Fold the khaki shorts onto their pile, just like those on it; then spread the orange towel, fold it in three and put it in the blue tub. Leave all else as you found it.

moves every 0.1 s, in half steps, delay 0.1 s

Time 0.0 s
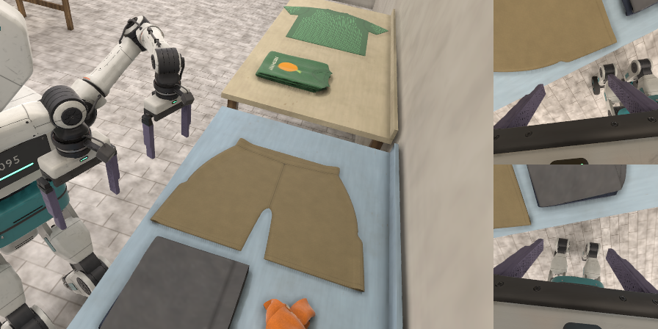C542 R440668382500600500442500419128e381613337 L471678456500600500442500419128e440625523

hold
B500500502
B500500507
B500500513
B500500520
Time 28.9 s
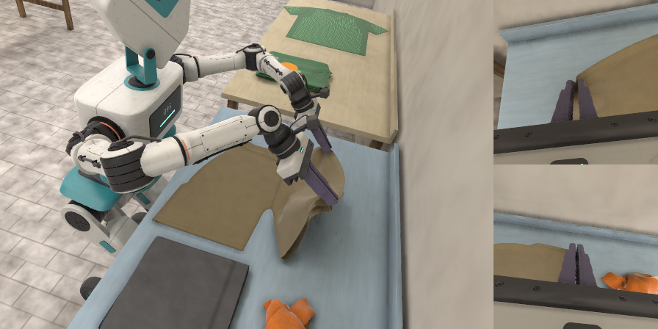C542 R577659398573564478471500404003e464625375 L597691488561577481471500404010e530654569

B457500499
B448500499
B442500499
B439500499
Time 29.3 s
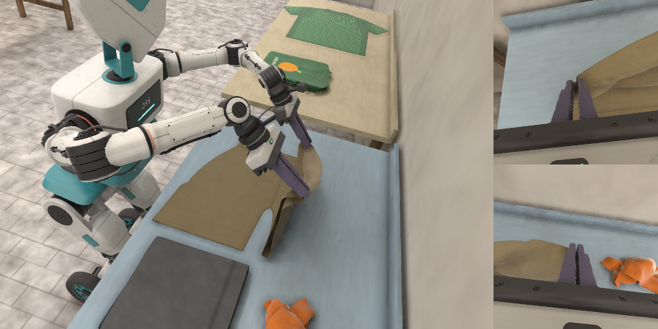C542 R554659404573564478471500404003e443625381 L574690495561577481471500404010e510654575

B439500499
B442500500
B448500500
B457500500
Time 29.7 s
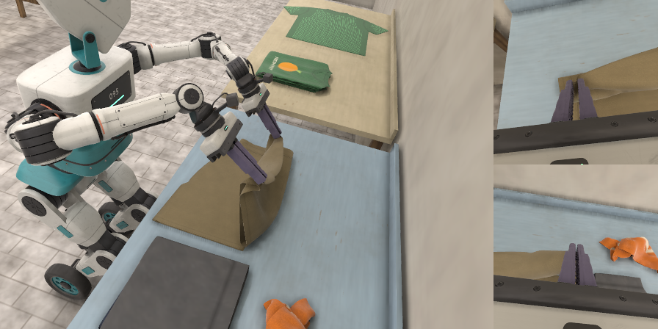C542 R532659411574564478471500404003e418625388 L553690501562577481471500404010e485654582

B468500499
B480500499
hold
hold
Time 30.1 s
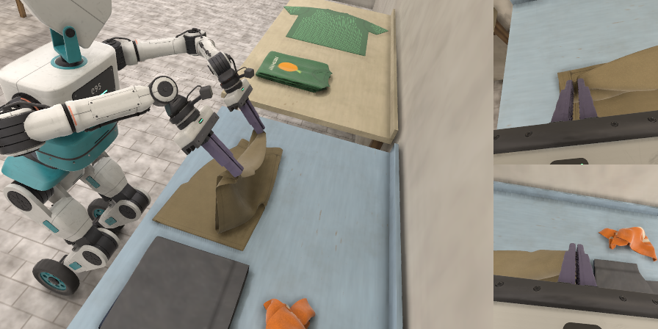C542 R523659413574564478471500404003e409625391 L543690504562577481471500404010e476654585

hold
hold
hold
hold
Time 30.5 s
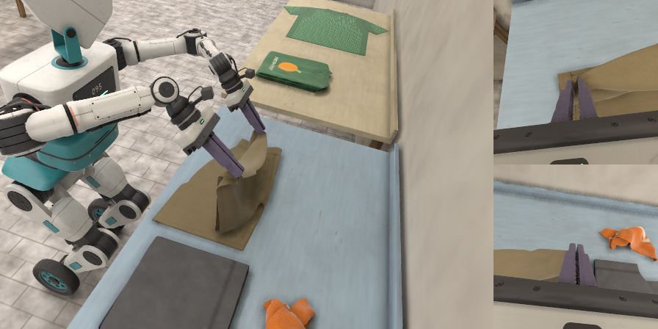C542 R524659413573564478471500404003e409625391 L544690503561577481470500404010e476654585

hold
hold
hold
hold
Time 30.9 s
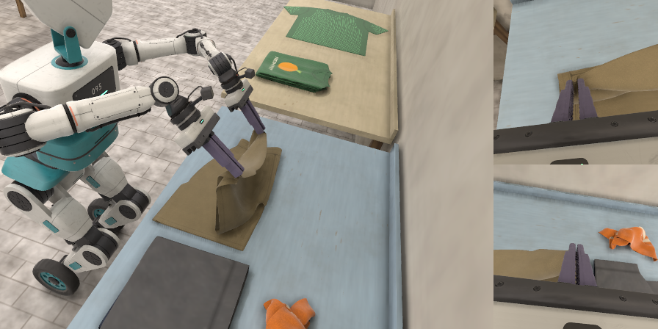C542 R523659413573564478471500404003e409625391 L544690503561577481470500404010e476654585

hold
hold
hold
hold
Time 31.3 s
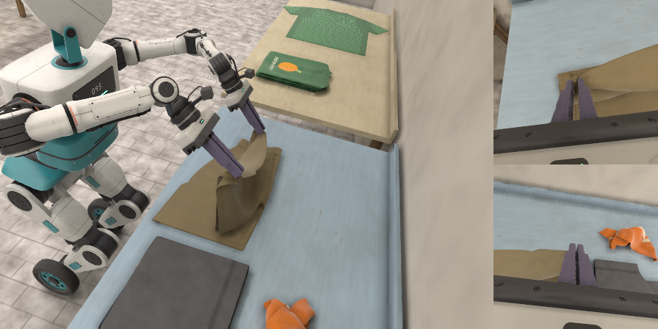C542 R523659413573564478471500404003e409625391 L544690503561577481470500404010e476654585

hold
hold
hold
R507496499499498496500 L503498500499500496500
R514492499497494490500 L507498499497500490500
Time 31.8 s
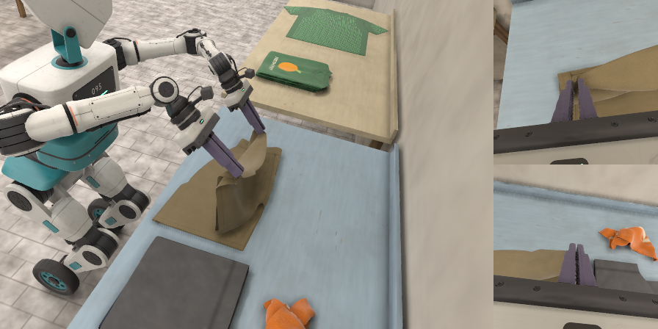C542 R524658413574563478472500404003e409625391 L544690503562576481470500404010e476654585

R520488496497492484500 L510498500495500484500
R526486494496490480500 L513494500492498478500
R527486496494488477500 L514494499493498475500
R526486494494488477500 L513496497494500477500
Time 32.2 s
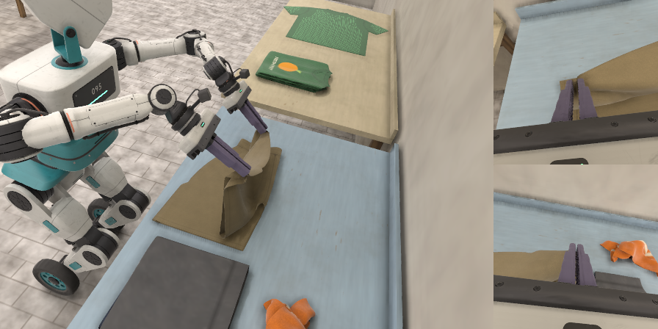C542 R529656412584551482479500402003e408628388 L547689503573565478471500404010e475657589

R523488494495488478500 L513494500494500477500
R521490494497488477500 L512492498492500478500
R519494495498488476500 L510494497494500479500
R517494496498488476500 L510496497494500479500
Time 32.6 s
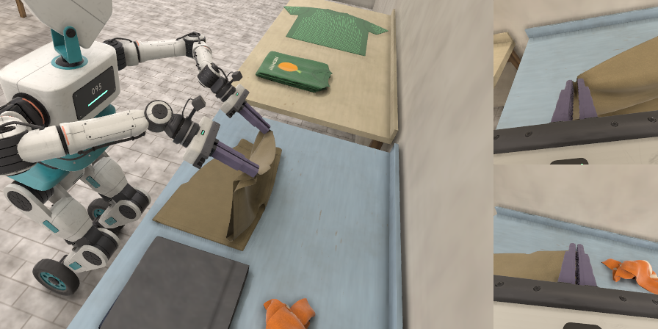C542 R535654411594534490489501401003e405634383 L550688503584549475471500404010e474661591

R516494495500488477500 L512500498494500479500
R515496496500488477500 L510500497494500479500
R513498494498488476500e496522488 L510500497495500481500e498514504
R512498496497488477500e493542482 L510500497495500481500
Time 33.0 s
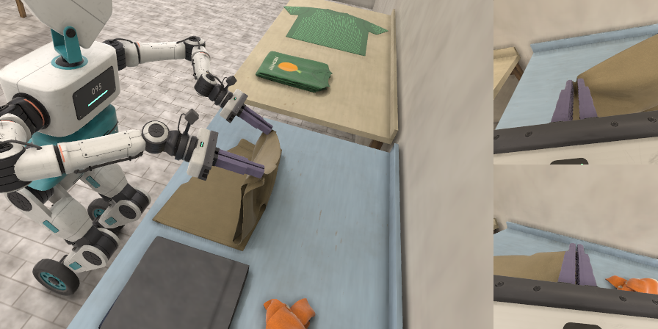C542 R538653410598519497497501400003e404640379 L552688502589536473471500404010e474665593

R509498498498490481500e499552483 L509500498495500484500
R507502492500494487500e501542489 L506502498497500490500
L502498499498500494500
hold
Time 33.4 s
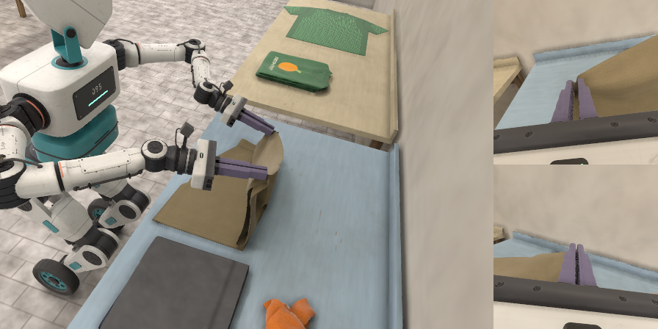C542 R539653409600509502502500400003e403648377 L553688502592527472471500404010e473668593

L500500500
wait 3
L501500502
L503500500
hold
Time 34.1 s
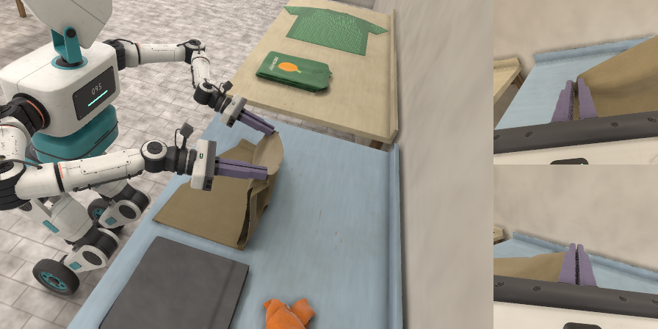C542 R539653409600509502502500400003e403648377 L553688502592527472471500404010e473668593

hold
hold
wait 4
R491506502499498498500 L497500503
R481510505 L495502504
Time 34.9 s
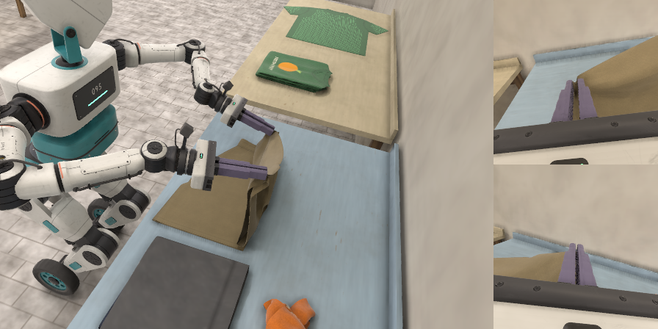C542 R539653409600509502502500400003e403649376 L553688502592527472471500404010e473668593

R469516507500498497500 L493502503
R464520509500498497500 L490504503
R461526509500496497500e473538483 L488504502
R462526510e473550483 L490504503
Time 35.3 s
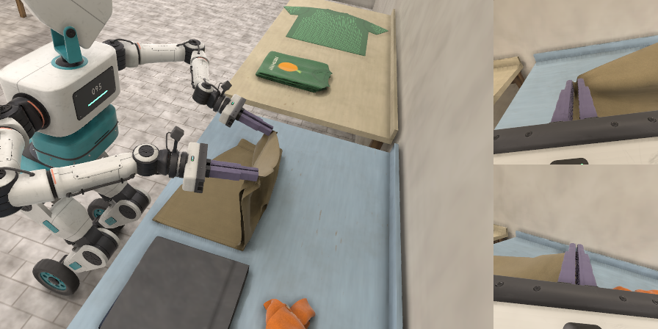C542 R531658411600507504504500400003e397655373 L551689502592527472471500404010e473669594

R462526510500496497500e472556484 L488506504
R462524510500496497500e473566489 L489506506e497502505
R464526509500496497500e474574493 L491506505e498500504
R464528509e471578495 L491506505
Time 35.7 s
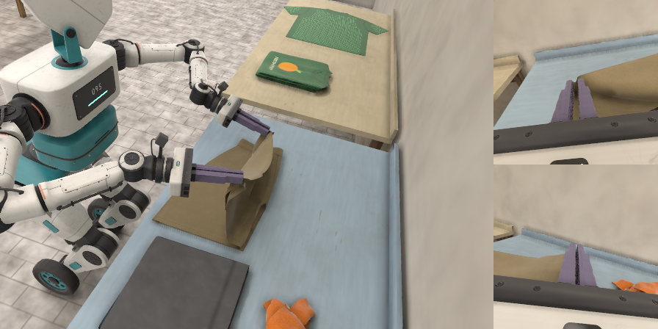C542 R523663413600506507507500400003e392669370 L549690503592527472471500404010e472669596

R464526509500496497500e474576503 L490508503
R464526509e470572504 L490508503
R465528508500498497500e472570510 L490508503
R466528509502498496500e470574514 L490506503
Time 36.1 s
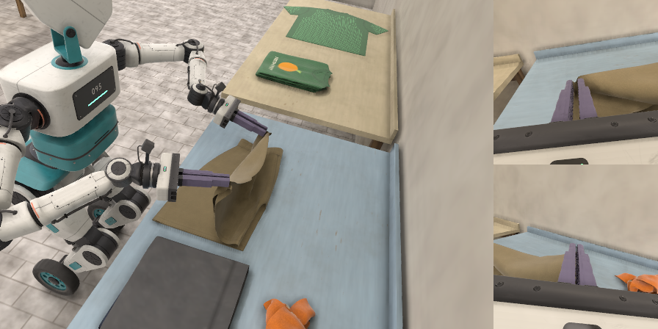C542 R514670416599505509509500400003e385685371 L547692504592527472471500404010e472670597

R466528509e471578521 L491508505
R466530509500500497500e470578527 L491508505
R465530508499500496500e467576532 L491508505
R467532506e465574536 L491508505
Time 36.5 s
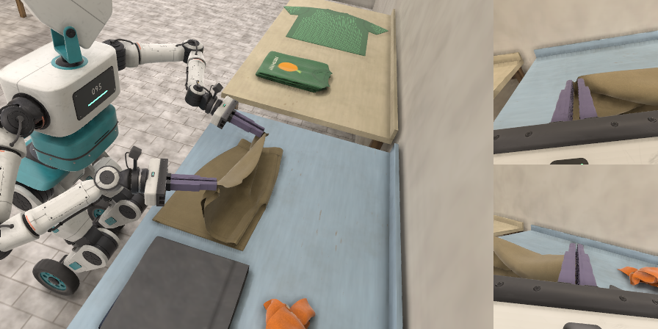C542 R507676418599502510510500401003e378701376 L544694505592527472471500404010e471671598

R468532508500500497500e466568540 L493508503
R469532510e464564542 L493508503
R468534508500502497500e463558543 L490510503
R468534508e460550543 L490510503
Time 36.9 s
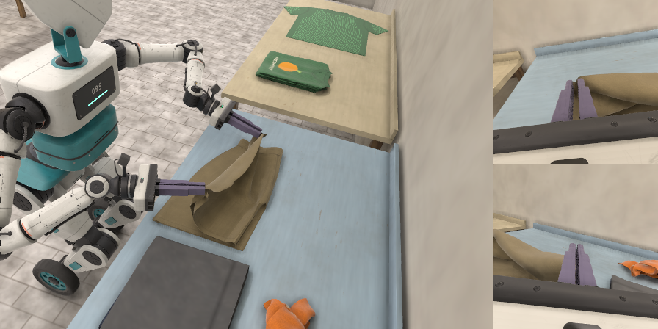C542 R499684419600500510510500400003e370715385 L542695506592527472471500404010e470671599

R468532508500500497500e457544542 L493508503
R468532508500500497500e454538542 L493508503
R469532510502500496500e454536545 L491510505
R469532510501500494500e452530546 L491510505
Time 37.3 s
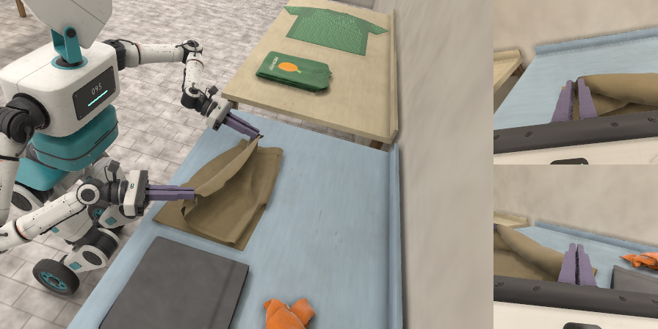C542 R493690421600499509509500400003e360724394 L541697506592527472471500404010e470672599

R468532508501500494500e448524544 L493512503
R467532506501500494500e448518544 L493512503
R468532508501500494500e449512542 L493510503
R471532508501500494500e452508536 L494510505500498500500
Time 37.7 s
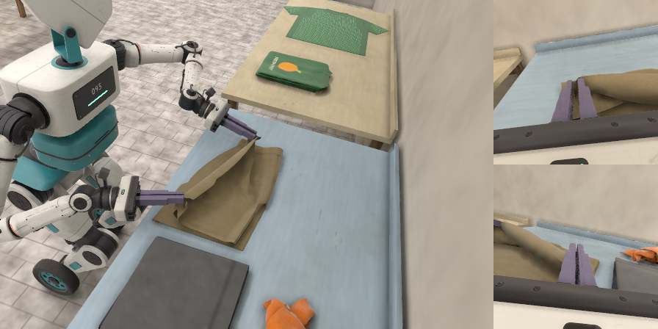C542 R485698423599494509509500400003e348728404 L539700507592527472471500404010e469673600

R475526505e462502526 L495508504
R481520502500500497500 L497506503
R490510503
L500502503
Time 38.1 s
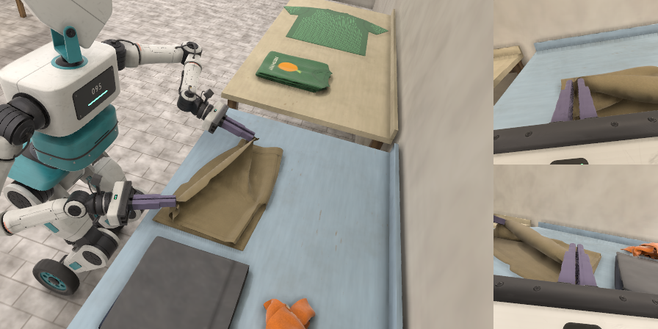C542 R481702424599491509509500400003e342728409 L538701507592528472471500404011e469674600

hold
hold
R510490497 L504496502
R521478494500500503500 L507492499
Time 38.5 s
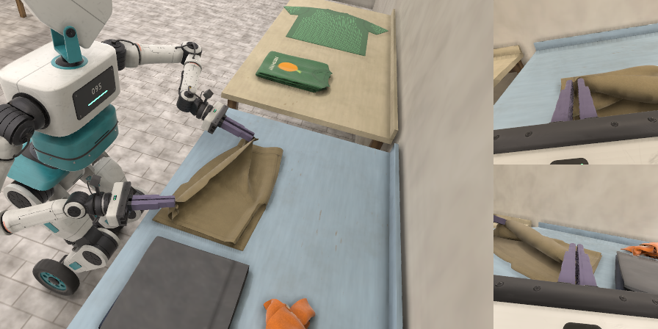C542 R482701423599491509509500400003e343729408 L538701507592528473472500404010e469674600

R532468489499500506500 L512486498
R542458489 L513484497
R545454489499500506500 L515482496
R545452489 L515482493
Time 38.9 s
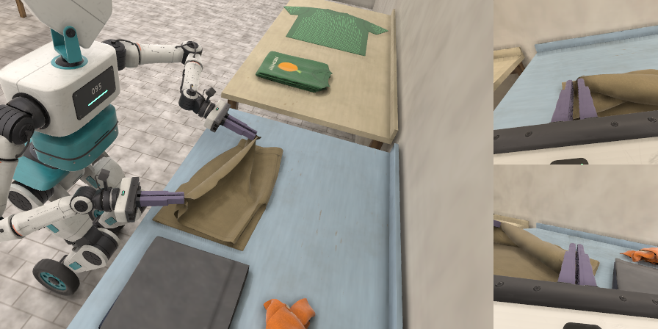C542 R490693421599494509509500400003e356729402 L540698507592528473472500404010e470673599

R545454489500500503500 L515482493
R546456486499500506500 L515482493
R546454486 L518480493
R547454488500500503500 L518478493
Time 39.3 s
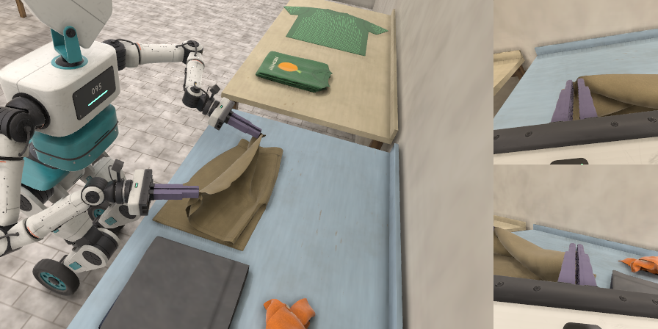C542 R502682418600498509509500400003e372725395 L544693505592527473472500404010e471671598

R547456488498500504500 L519480495
R545456489499500506500 L519480495
R545454489e559456471 L521480494
R545452489500498503500e556450470 L521478491
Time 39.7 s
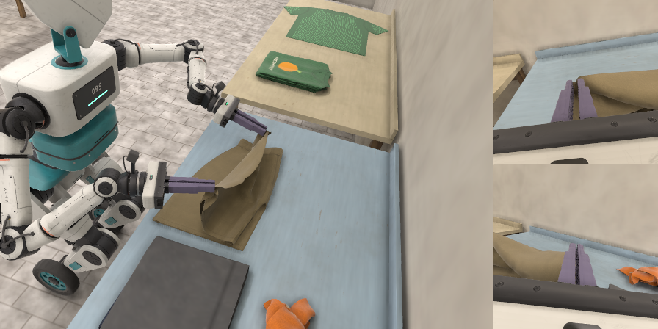C542 R511673416600501509509500400003e387717390 L548689504592528473472500404010e472669596

R547450488500498503500e554448474 L522476492
R547448488500500503500e551442474 L522474492
R547450488500500503500e546440478 L525476493
R547454488500500503500e540440480 L527476491
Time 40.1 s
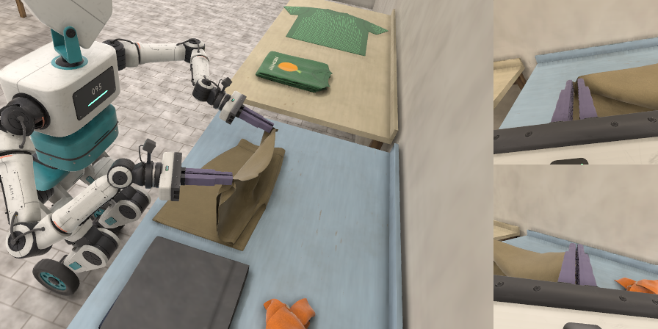C542 R523661413599503510510500400003e398705384 L554684502592528473472500404010e473667593

R548460487500500503500e539440484 L528478490
R550466485500500503500e537440488 L530480489
R553474486500500503500e535448495 L532484489
R554480484500500503500e533450499 L535486490
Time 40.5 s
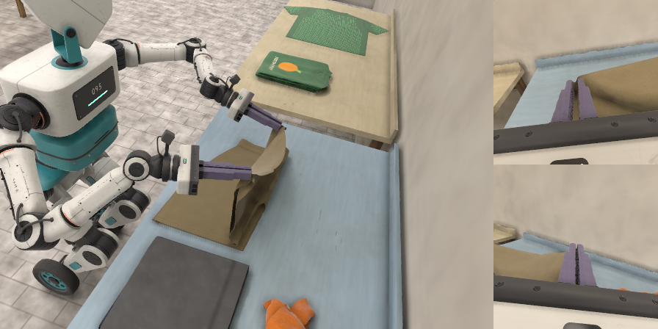C542 R534654410599506509509500400003e407692382 L561680500592528473472500404010e475665589

R560486485500500503500e534452504 L541490487
R560490482500500503500e534444504 L543492486
R550494485500500503500e525452503 L537494488
R535496490500500503500e518462503 L526496494
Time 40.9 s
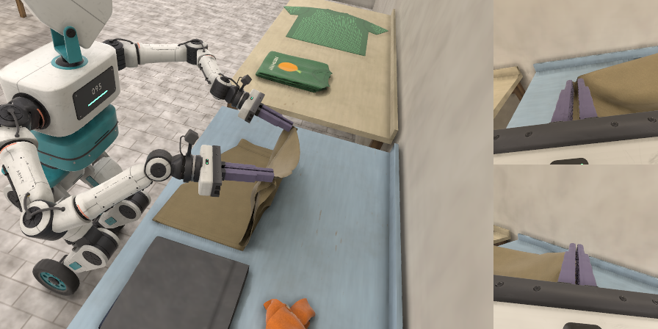C542 R546652406599509509509500400003e414680383 L570678497592528473472500404010e477664584

R519500495e510480502 L513498497
hold
hold
hold
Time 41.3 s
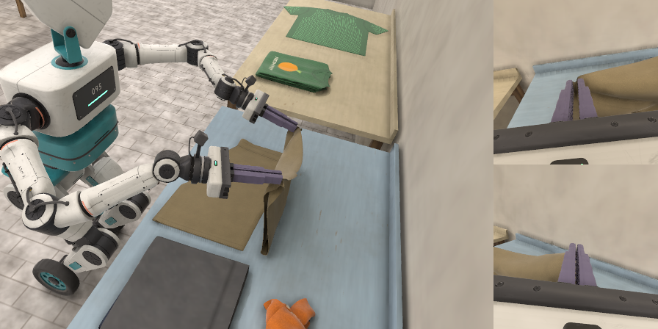C542 R548652406599509509509500400003e415678383 L571678497592527473472500404010e478664583

hold
hold
hold
hold
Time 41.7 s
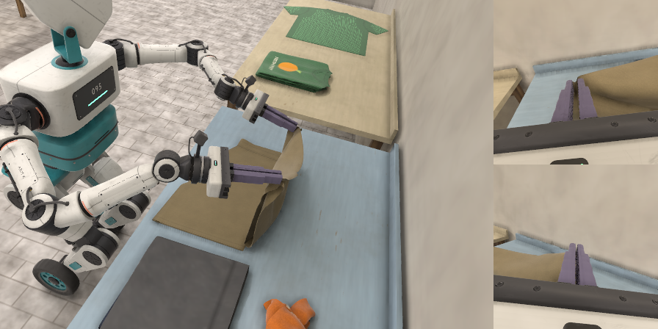C542 R548652406599509509509500400003e415678383 L571678497592527473472500404010e477664583

hold
hold
hold
hold
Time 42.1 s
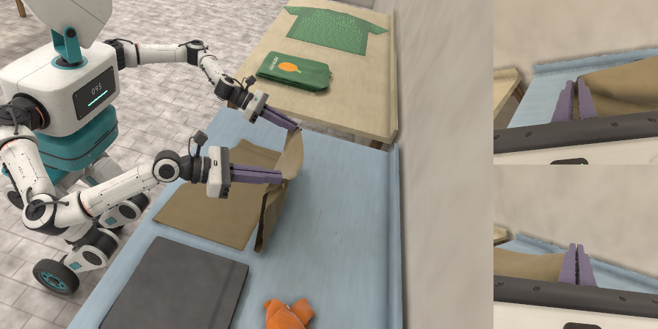C542 R548652406599509509509500400003e415678383 L571678497592527473472500404010e477664583

hold
hold
R493504503 L496502501
R482510507 L491504502
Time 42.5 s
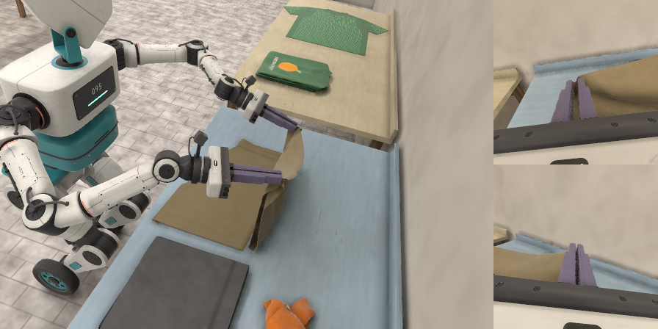C542 R547652406599509509509500400003e414678383 L571678497592527473472500404010e477664583

R472518507500500497500 L485506504
R465524508 L482510507
R464526509500498497500 L481512508e494498518
R463526512 L479510506
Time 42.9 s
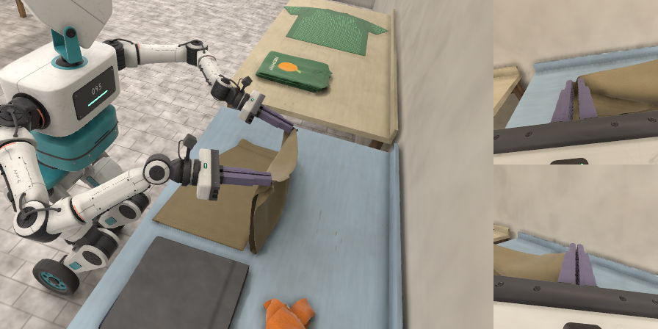C542 R539658408599507510510500400003e408683380 L566680498592527473472500404010e477665586

R462526510500500497500 L479508506
R464526509 L481512508
R465528510500500497500 L482512507
R465528510 L484512505
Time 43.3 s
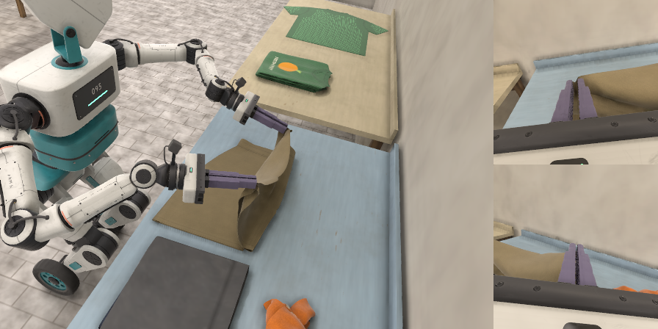C542 R532663410599505509509500400003e401689378 L562683499592527473472500404010e476666588

R465528510 L482512507
R466526509500500497500 L482512507
R465528510 L484512505
R465530508500500497500 L483512504
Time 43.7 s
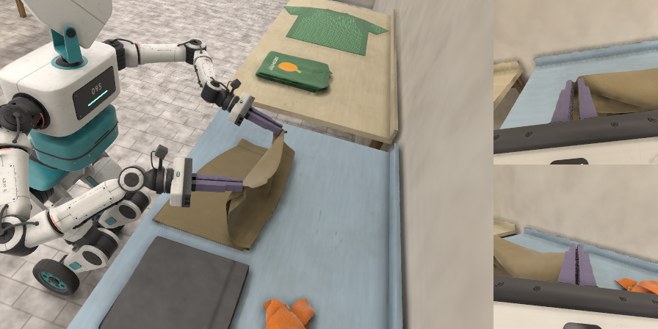C542 R524669413600504509509500400003e393695377 L559685500592527473472500404010e475667591

R465530508 L482514507
R466530509500498497500 L485514507
R466530509e465532508 L487514506
R466530509500500497500e467542514 L485514504
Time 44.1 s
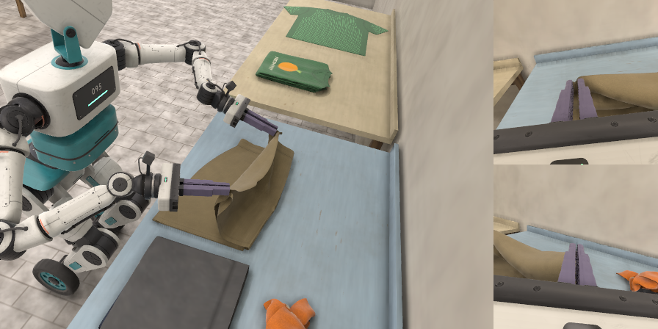C542 R515677415599502510510500400003e385700377 L555689502592527473472500404010e474669593

R466530509e467546519 L484514505
R468532508500500497500e465546523 L485514507
R468532508e463548527 L487514506
R468532508500500497500e465552533 L485516504
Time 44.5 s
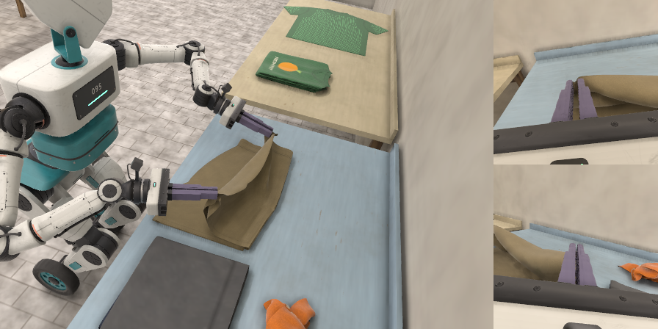C542 R508684416600500510510500400003e377710382 L551692503592527473472500404010e473670594

R468530508e462550536 L485514504
R466530509500500497500e461546537 L487514506
R466530509500500497500e458540537 L485514507
R468532508e458536537 L485514507
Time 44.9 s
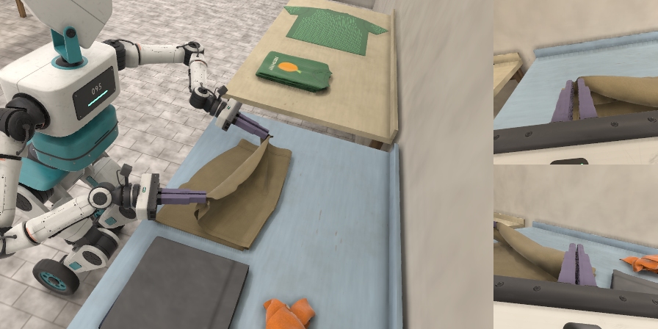C542 R501690418600499510510500400003e369720390 L549695504592527473472500404010e472672596

R466530509e456530535 L485514504
R465530508500500497500e455524534 L485514504
R465530508e454520532 L485514504
R466530509e454516532 L485514507
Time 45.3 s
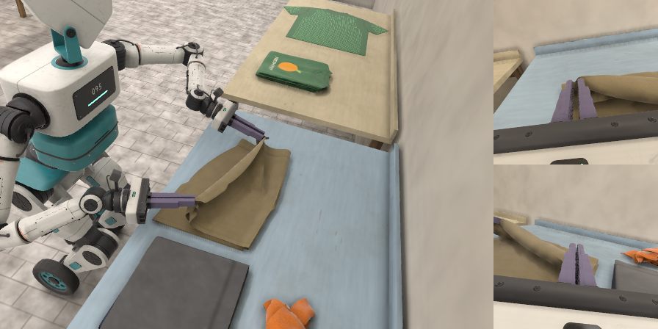C542 R493697420599497510510500400003e358726397 L545698505592528473472500404010e471673597

R466530509 L485514507
R466528509 L487514506
R472526507 L491512505
R481518505499502498500 L494508505
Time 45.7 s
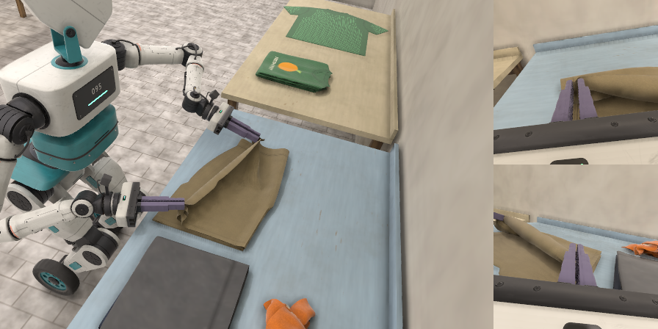C542 R486703422599497510510500400003e349727402 L542701506592527472471500404010e470675598

R491508502
R497502500500500500500
hold
hold
